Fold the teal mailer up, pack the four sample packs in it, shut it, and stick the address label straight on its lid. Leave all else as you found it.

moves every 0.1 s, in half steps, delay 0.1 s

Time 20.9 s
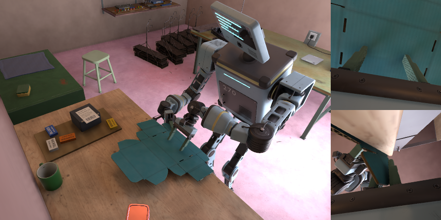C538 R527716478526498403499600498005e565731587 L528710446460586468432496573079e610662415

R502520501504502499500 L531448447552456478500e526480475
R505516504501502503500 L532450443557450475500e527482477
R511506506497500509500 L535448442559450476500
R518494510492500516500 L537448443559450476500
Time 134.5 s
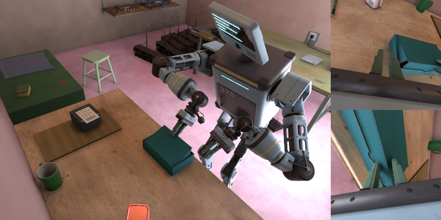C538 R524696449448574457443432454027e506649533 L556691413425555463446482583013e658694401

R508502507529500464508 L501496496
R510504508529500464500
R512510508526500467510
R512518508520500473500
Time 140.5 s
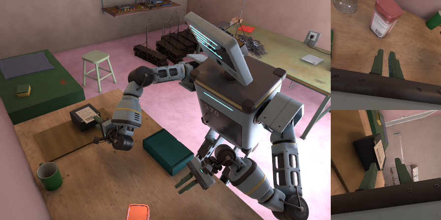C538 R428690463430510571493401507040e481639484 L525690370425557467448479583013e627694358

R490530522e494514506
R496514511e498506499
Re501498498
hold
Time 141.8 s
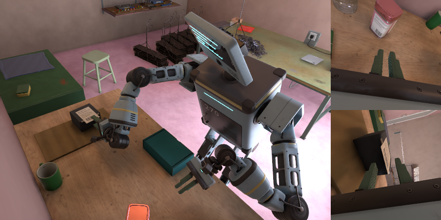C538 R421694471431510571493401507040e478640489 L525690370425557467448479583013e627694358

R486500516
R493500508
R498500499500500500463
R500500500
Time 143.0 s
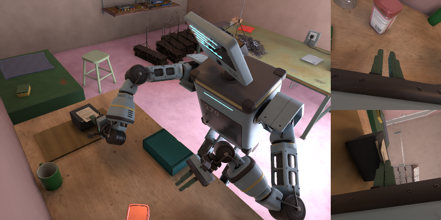C538 R419690473431510571493401508000e477639493 L526690376431566469445481581013e617692359

R517444476500496500500 L520498615521498446500e371432506
R519446469500488500500 L523498618522496442497e379406507
R526458448500470500500 L525498617522496442500e394394512
R532470426500450500500 L524498608521496446500e411402520
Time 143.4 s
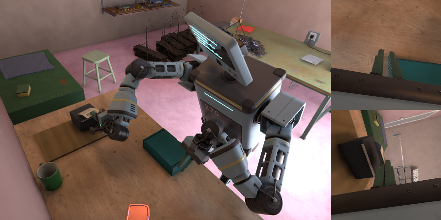C538 R424679467426510566492401507000e479630493 L530689400462591480438491578010e591674361

R535488404501430498500 L520500583517496457500e435428522
R537496392501418498500 L512498557512498470500e461454516
R549502394500412500500e488486542 L507498530509498486500e482476509
R562504405501408498500e464518574
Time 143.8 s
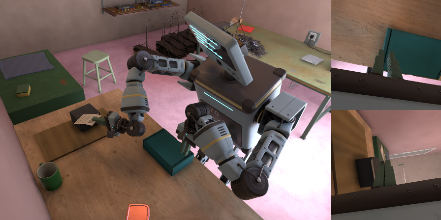C538 R432676446402510519490401501000e480622496 L533689416489599490435501576010e582663364

R580504426499408497500e455532601
R597500445498408499500e460538609
R610502455498408499500e462554622
R615500459498408499500e473566628 Le500500500
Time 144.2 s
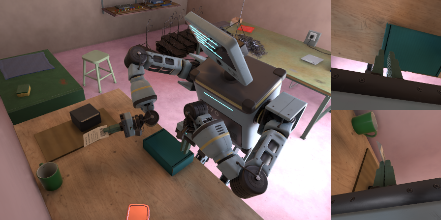C538 R451677431412511453490401495000e471630518 L534689416489599491435500576010e582663364

R616498464498408499500e485564624
R615500468499408502500e497546607 Le500500500
R608502482499412502500e507532591
R600500498498416499500e513528580
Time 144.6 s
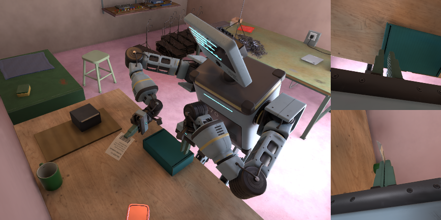C538 R476676424460510409496401491000e470640541 L534689416489599491435500576010e582663364

R573516510501436498500
R534510512502464501500
R514508509502482501500
R509504505500488500500
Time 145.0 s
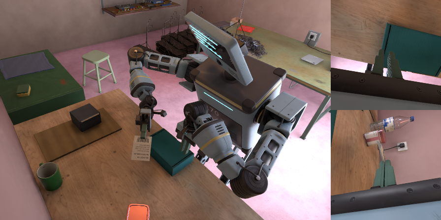C538 R489677425498511401500401489000e472646550 L534689416489599491435500576010e582663364

R511502506498490499500
R510502508501490498500
R510502508501490498500
R510502508500490500500
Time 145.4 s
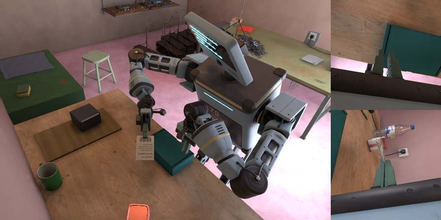C538 R492678427506511401500401489000e472649553 L534689416489599491435500576010e582663364

R513502506500488500500
R513502506500488500500
R514502507498488499500
R517502506498488499500
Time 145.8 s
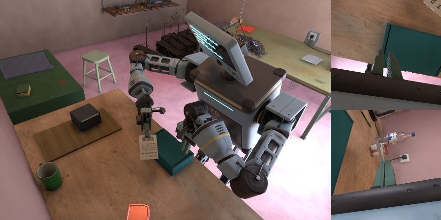C538 R494678428515510402502401490000e474655556 L534689416489599491435500576010e582663364

R514502507500490500500
R510504508502490501500
R513504505500488500500
R516504503500488500500e519576506
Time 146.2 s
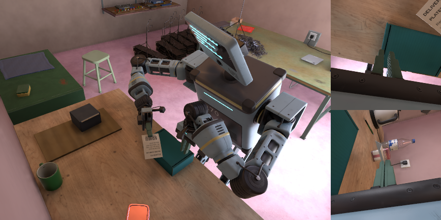C538 R497679430523511403503401489000e476668559 L534689416489599491435500576010e582663364

R512500508500490500500e523570508
R515504518500482500500e530574510
R532508530501468498500e530568506
R545506535499458497500
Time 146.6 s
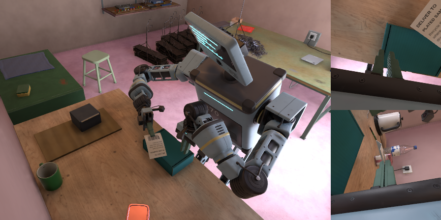C538 R501680433535512407504401489000e482682561 L534689416489599491435500576010e582663364

R550506534498456499500
R543506529498460499500
R534506524498468499500
R521504513498482499500
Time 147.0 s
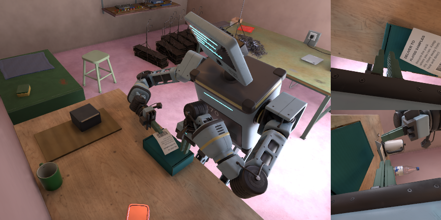C538 R510682440561511421507401492000e484689559 L534689416489599491435500576010e582663364

R507500504500494500500
hold
hold
R497512501 Le501492498
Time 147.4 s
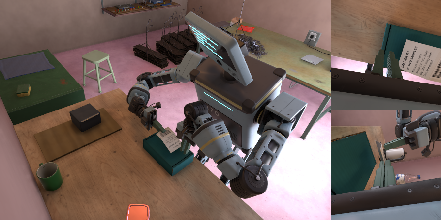C538 R512682441565510425507401492000e484689558 L534689416489599491435500576010e582663364

R497524503 Le501484496
R496538507 Le504482495
R494548511 L500500500
R492550510 Le503488497
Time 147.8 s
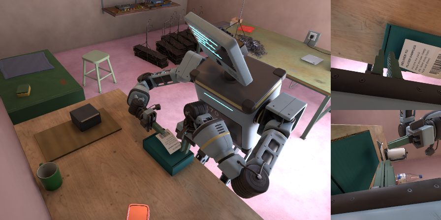C538 R511688442565510424507401492000e486691560 L534689416489599491435500576010e582660363

R492544510
R496532507
R496520505
R499510502
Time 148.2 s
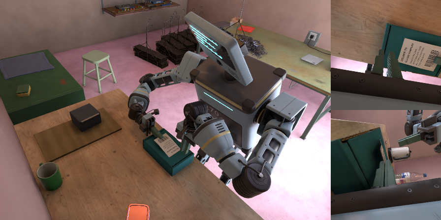C538 R510696443565510424507401492000e488694561 L534689416489599491435500576010e583659363

hold
hold
hold
L493506508
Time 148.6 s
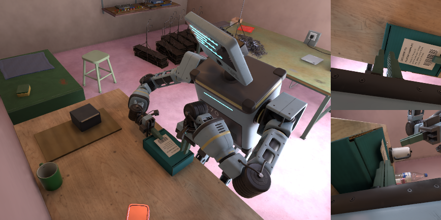C538 R510697444565510424507401492000e488694561 L534689416489599491435500576010e583659363

L485514518e486488510
L475524529e478472514
L468530538e472462520
L467538541e468464525
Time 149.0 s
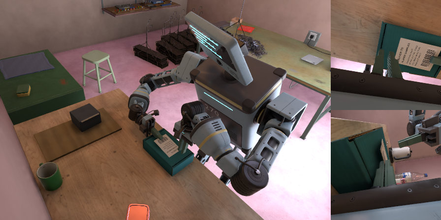C538 R510697444565511424507401492000e488694561 L530693421489599491435500576010e578655366

L467538540500500500500e467480529
L475540529e475504523
L485536518
L493530508
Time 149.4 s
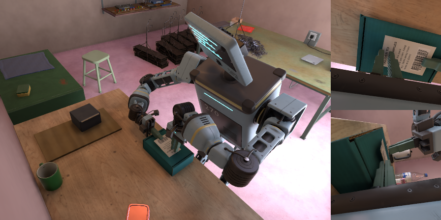C538 R509697444565510424507401492000e488694561 L524701428490599491435500576010e573654371

L497522503
L499520502
hold
L499518502
